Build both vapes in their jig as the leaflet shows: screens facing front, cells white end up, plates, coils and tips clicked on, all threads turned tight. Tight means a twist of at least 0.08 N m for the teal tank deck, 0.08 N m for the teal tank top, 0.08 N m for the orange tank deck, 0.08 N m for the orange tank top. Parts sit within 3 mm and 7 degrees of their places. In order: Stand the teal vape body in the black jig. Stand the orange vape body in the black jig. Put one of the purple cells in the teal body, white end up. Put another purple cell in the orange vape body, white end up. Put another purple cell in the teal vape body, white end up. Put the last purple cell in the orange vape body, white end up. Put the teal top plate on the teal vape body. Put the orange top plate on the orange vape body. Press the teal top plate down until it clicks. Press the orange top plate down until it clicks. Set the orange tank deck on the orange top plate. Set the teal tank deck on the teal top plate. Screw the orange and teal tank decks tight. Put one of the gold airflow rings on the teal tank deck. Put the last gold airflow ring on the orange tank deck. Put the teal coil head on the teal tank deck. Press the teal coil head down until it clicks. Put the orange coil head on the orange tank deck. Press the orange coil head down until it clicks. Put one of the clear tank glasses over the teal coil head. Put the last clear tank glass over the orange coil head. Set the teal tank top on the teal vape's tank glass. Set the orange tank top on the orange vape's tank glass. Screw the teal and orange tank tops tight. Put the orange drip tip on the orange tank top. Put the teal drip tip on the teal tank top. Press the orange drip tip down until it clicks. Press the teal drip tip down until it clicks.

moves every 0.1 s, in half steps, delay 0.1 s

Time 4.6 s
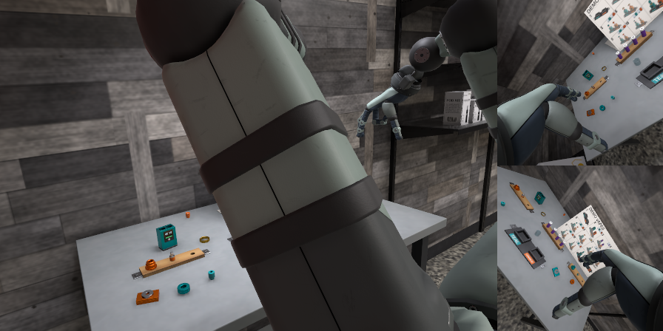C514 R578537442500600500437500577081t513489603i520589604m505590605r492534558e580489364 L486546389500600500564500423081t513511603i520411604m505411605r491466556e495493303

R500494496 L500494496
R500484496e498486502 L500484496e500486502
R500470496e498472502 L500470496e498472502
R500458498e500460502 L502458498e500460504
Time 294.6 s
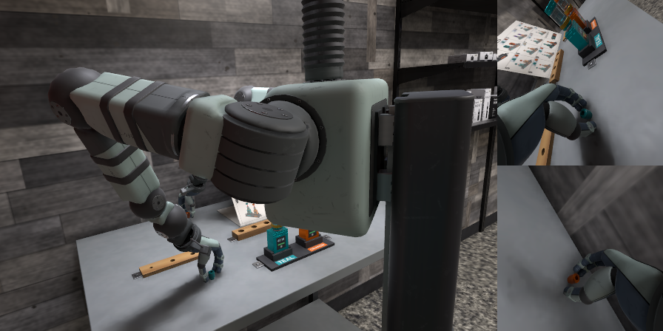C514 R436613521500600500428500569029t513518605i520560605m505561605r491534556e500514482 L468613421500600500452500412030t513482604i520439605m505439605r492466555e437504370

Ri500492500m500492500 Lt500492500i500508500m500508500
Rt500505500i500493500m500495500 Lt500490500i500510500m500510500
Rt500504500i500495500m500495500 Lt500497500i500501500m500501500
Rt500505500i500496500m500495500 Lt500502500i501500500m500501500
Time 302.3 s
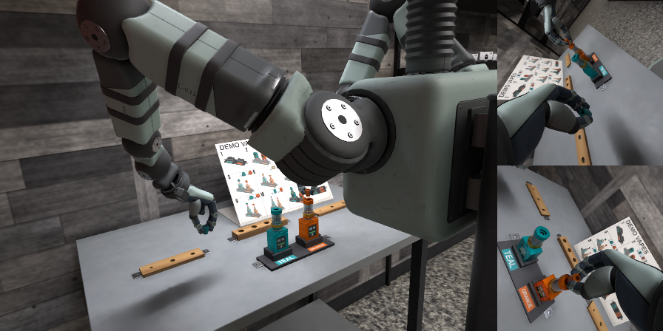C514 R536576456500600500422500562008t513529604i520550605m505549605r491536547e583463441 L468581418500600501432501427008t513470604i521450605m506450604r492464547e461481355

hold
L504498500
hold
R502500500
R502506500502500504500
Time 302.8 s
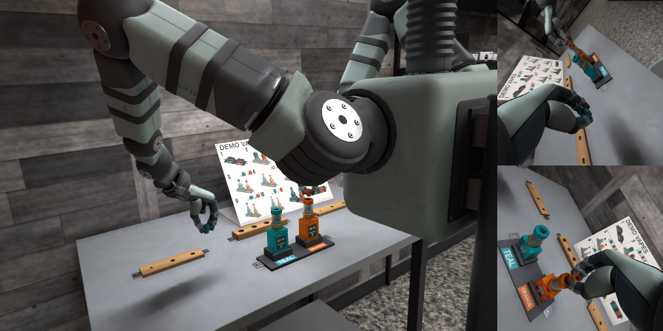C514 R537576456500600500422500562008t513529604i520550605m505549605r491536547e583463441 L468581418500600501432501427008t513470604i521450605m506450604r492464547e461481355

R502508500502500506500
R502506498
R502506498
R502510498
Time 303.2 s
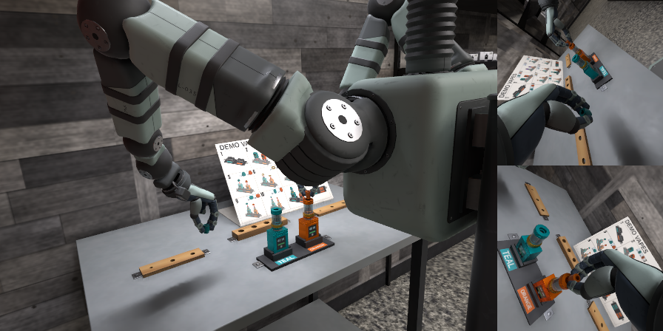C514 R536577456498600500422498562008t513529604i520550605m505549605r491536547e581464442 L468581418500600501432501427008t513470604i521450605m506450604r492464547e461481355

R502512500t500508497 Lt501490497m499506498
hold
hold
hold
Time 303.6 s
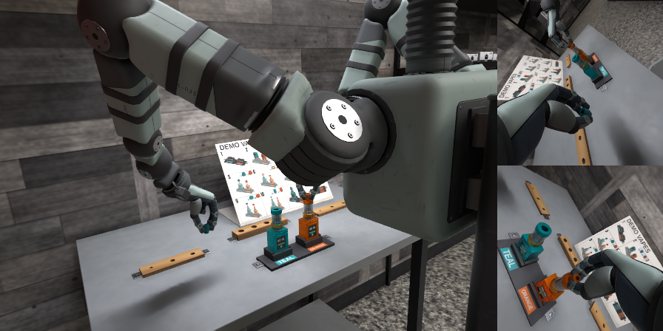C514 R536579456498600501422498562008t513529604i520550605m505549605r491536547e580466443 L468581418500600501432501427007t513470604i521450605m505450605r492464547e461481355

R504500498
hold
Rt501505499i499496499m500498499
Rt500501500i500499500m500499500
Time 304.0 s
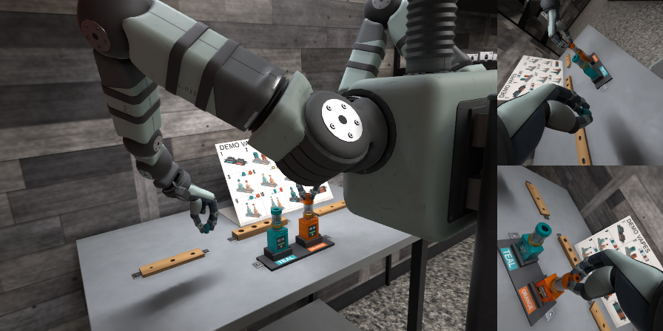C514 R536579456498600501422498562008t513529604i520550605m505549605r491536547e580466443 L468581418500600501432501427007t513469604i521450605m505450605r492464547e461481355

R504498500t500499500i500501500m500501500
hold
Rt500499500i500501500m500501500
Ri500501500m500502500
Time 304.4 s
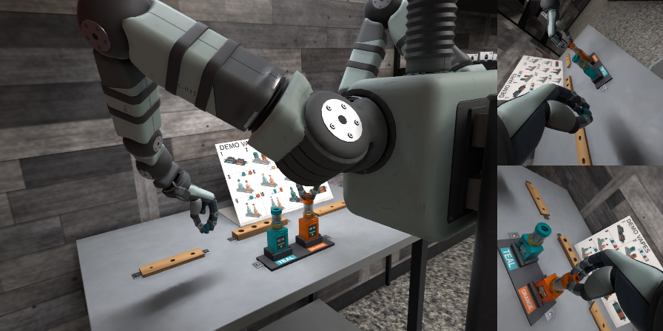C514 R536579456498600501422498562011t513527604i520551605m505550605r491536547e580466443 L468581418500600501432501427007t514469604i520450605m505450605r492464547e461481355

Rt500496500i500504500m500505500
Rt500493500i500509500m500509500r500499503
Rt500493500r500498505
Ri500504500r500498506
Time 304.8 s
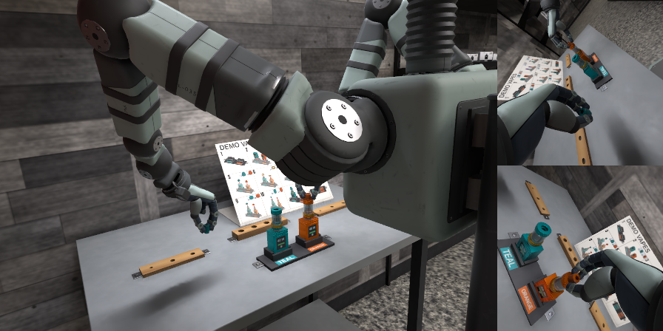C514 R536579456498600501422498562022t513522604i520557605m505557605r491536549e580466443 L468581418500600501432501427006t514469604i520451605m505450605r492464547e461481355

Rr500499505
Lt499492497i499503499
Rr500500502
R502500498
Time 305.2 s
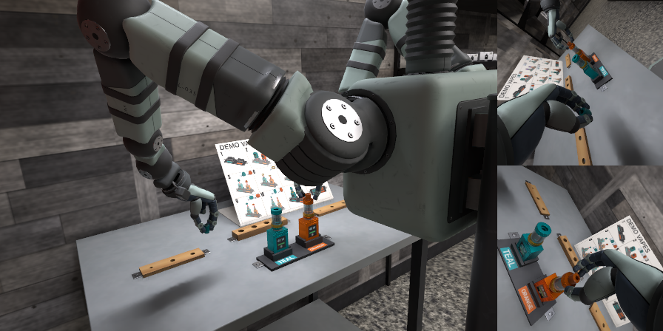C514 R536579456498600501422498562028t513519604i520559605m505560605r491534554e580466443 L468581418500600501432501427006t514469604i520451605m505450605r492464547e461481355

hold
hold
R504492500
R504472500 Lt498495499i500501500m500505498
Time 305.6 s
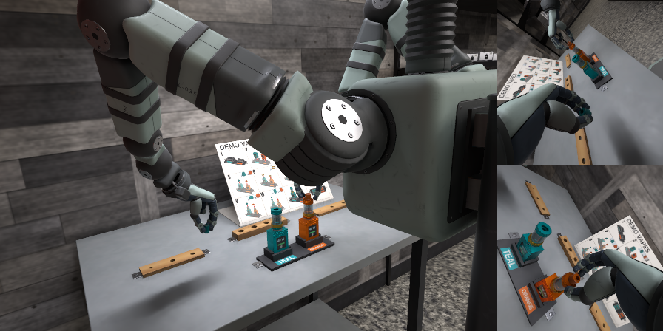C514 R536579456498600501422498562028t513519604i520559605m505560605r491534555e581465443 L468581418500600501432501427006t514469604i520451605m505450605r492464547e461481355

R510462497
R525476489500500498500
R533496488498500496500
R520506493 Lt499495498i499500500
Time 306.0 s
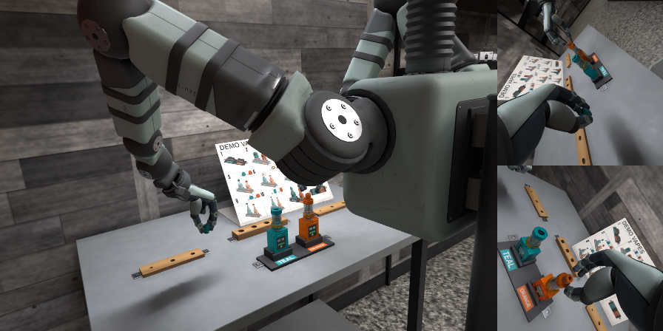C514 R540574455499600500422499562028t513519604i520559605m505560605r491534555e586461440 L468581418500600501432501427007t513470604i520451605m505450605r492464547e461481355

R508510498 Lt499496498m501504498r500500501
R502514500
R502514500 Lt499495499
R504514498 Lt500493498
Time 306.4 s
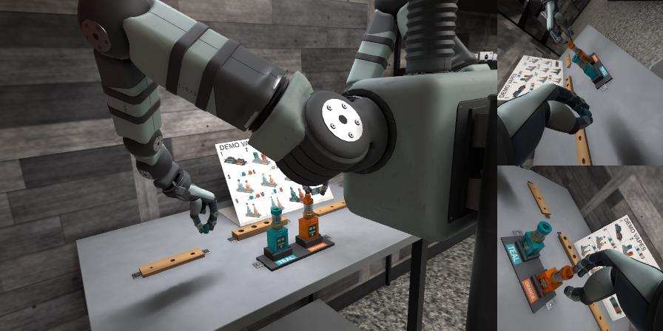C514 R541576455499600500422499562027t513519604i520557605m505560605r491534555e585462441 L468581418500600501432501427009t512471604i519450605m506450605r492464548e461481355

R506516498500500498500i500503500
R506516498i500504501
R506508498 Li500502499
R506496498i500505502 Lm499505498r500500499
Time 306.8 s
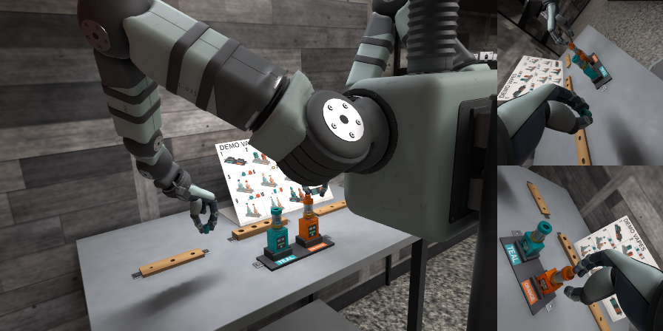C514 R540576455498600501422498562027t513519604i520557604m505560605r491534555e584463441 L468581418500600501432501427009t512471604i520449605m506450605r492464548e461481355

R506486498i500505502
R504478500
R502476498
R502484498i500498499
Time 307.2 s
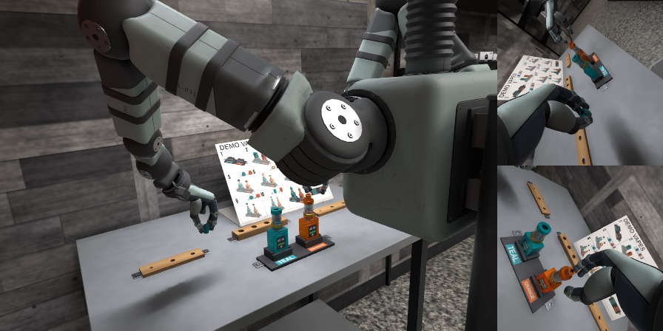C514 R541573455500600500422500562029t513519604i520562606m505560605r491534555e587460439 L468581418500600500432501427008t512471604i520450605m505450605r492464547e461481355

hold
L502500500
R502500500
R508500504500496500500 L508498502500496500500
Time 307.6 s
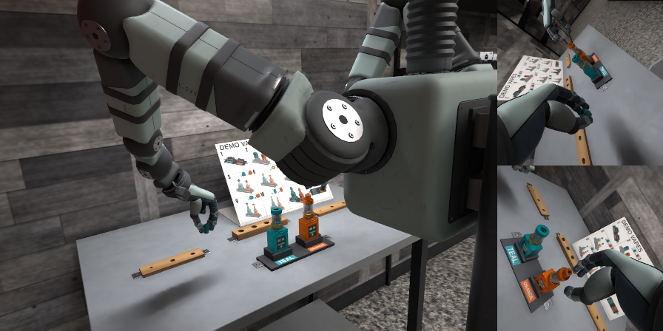C514 R541572454500600500422500562028t513519604i520560605m505560605r491534555e588460438 L468581418500600501432501427008t512471604i520450605m505450605r492464547e461481355

R519500513500486500500 L526494509500486502500e500498496
R535500528500474500500 L547488521500474502500
R552500545500462500500 L566484532500462502500
R565502558500452500500 L582480540500452500500
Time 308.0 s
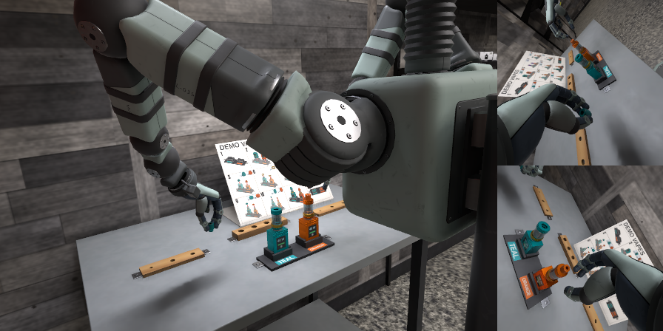C514 R545572458501600500414501551028t513519604i520560605m505560605r491534555e604463451 L474580421500600500443500418008t512471604i520450605m505450605r492464547e462479355

R573504564502444500500 L594478547500446500500t501492498
R573504564502440500500 L596478547500442500500t501491497i499503499m500506497
R571504562502438500500 L594478547500440502500t501490497i499504499
R569504560502440500500 L590480545500442502500
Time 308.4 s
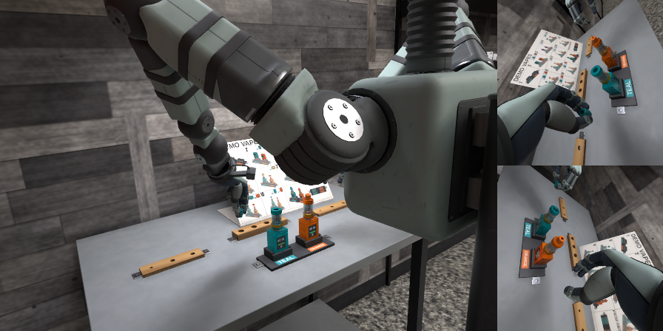C514 R561573473500600500400500508028t513519604i520560605m505560605r491534555e631473459 L495575432499600500484500401008t513470604i520449605m505450604r492464547e473470369

R567504558502442500500 L586484543500446500500
R559506549500450498500e517524513 L576490538502452498500
R540516532500466498500e501524518 L553506525502466498500
R521522515500480498500 L527520511502482500500
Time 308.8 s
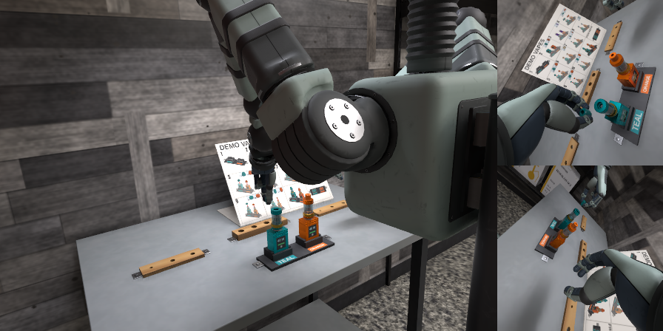C514 R572575483500600500403500476028t513519604i520560605m505560605r491534555e637478461 L510573440499600500514500401008t513470604i520450605m505450604r492464547e499463388

R504516502 L506516500
L496506496500498498500
hold
hold
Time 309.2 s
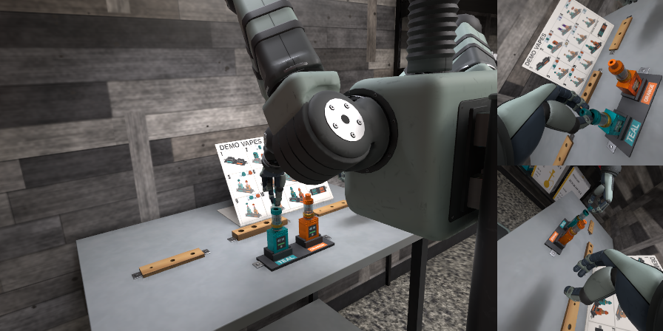C514 R573578484500600500405500470028t513519604i520560605m505560605r491534555e635480463 L512576441500600500519500402008t513470604i520450605m505450604r492464547e502464391

hold
hold
L498498498
R496498496
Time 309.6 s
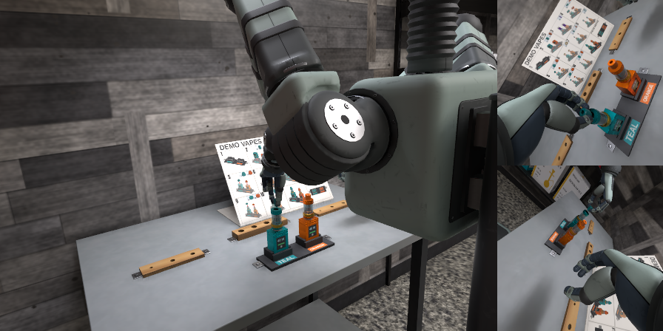C514 R574578485500600500405500470028t513519604i520560605m505560605r491534555e636480463 L513576441500600500519500402008t513470604i520450605m505450604r492464547e502464391

hold
hold
hold
L500500496
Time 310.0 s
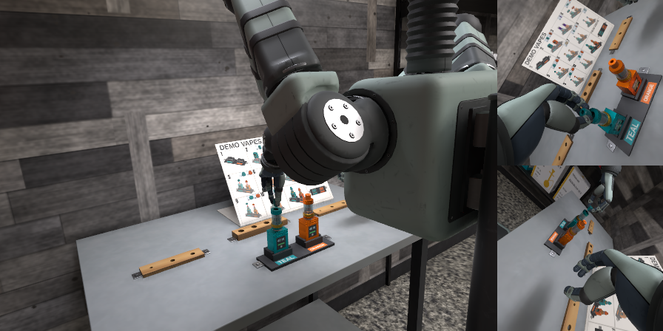C514 R574577484500600500405500470028t513519604i520560605m505560605r491534555e635479463 L512576441500600500519500402008t513470604i520450605m505450604r492464547e502464391

L498504498506500496500
L498508498508500492500
R498498496 L496508496506500494500
L498506496
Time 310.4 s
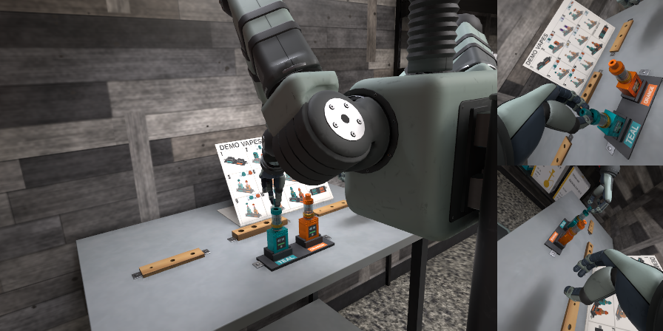C514 R574578484500600500404500470028t513519604i520560605m505560605r491534555e635480463 L512577441503600503519503402008t513470604i520450605m505450604r492464547e498466392

L500508496
L502512498
hold
hold
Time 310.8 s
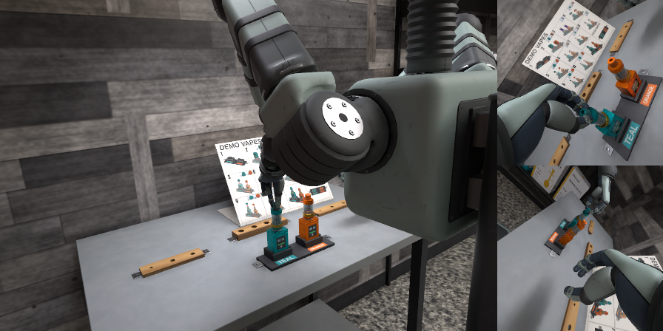C514 R574577484500600500405500470028t513519604i520560605m505560605r491534555e636479463 L512579441503600504519503402008t513470604i520450605m505450604r492464547e498467393

hold
Lt499490497m500505498
hold
hold
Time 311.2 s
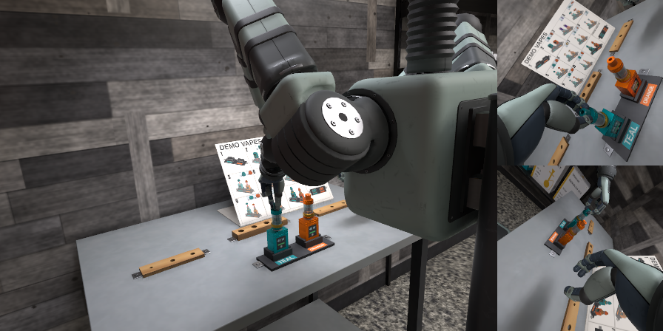C514 R574577484500600500405500470028t513519604i520560605m505560605r491534555e635479463 L512579441503600504519503402008t513470604i520450605m505450604r492464547e498467393

L498500496
hold
hold
hold
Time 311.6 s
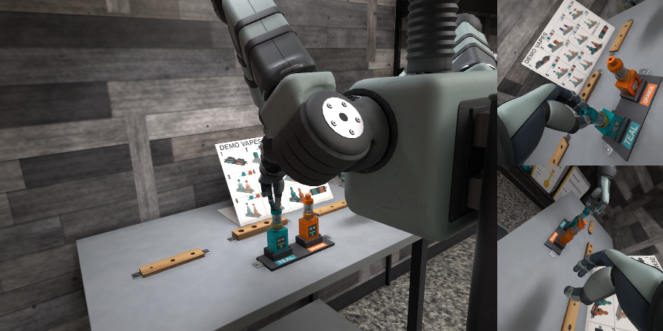C514 R574577484500600500405500470028t513519604i520560605m505560605r491534555e635479463 L512579441503600504519503402008t512470604i520450605m505450604r492464547e498467393

Lt500495498i500502499m500503499
Lt500501500i500501500m500501500
Li500499500m500499500
hold
Lt500501500i500498500m500499500
Lm500499500
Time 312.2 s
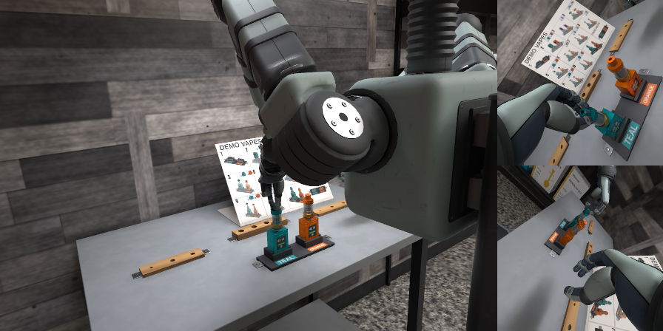C514 R574578484500600500405500470028t513519604i520560605m505560605r491534555e635479463 L512579441503600504519503402011t512472604i520448605m505448605r492464547e497467393

Lt500505500i500495500m500495500
Lt500508500i500492500m500490500r500501504
Lm500490500r500502505
Lt500505500i500497500m500495500r500502506
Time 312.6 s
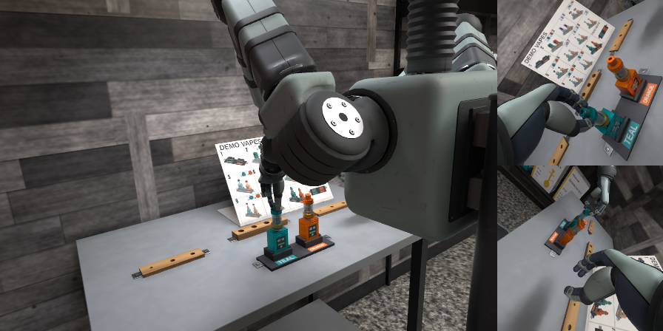C514 R574577484500600500405500470028t513519604i520560605m505560605r491534555e635479463 L512579441503600504519503402025t512478604i520441605m505440605r492465550e497467393

Lm500500501r500501504
Lr500500503
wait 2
Lr500500501
L500500496
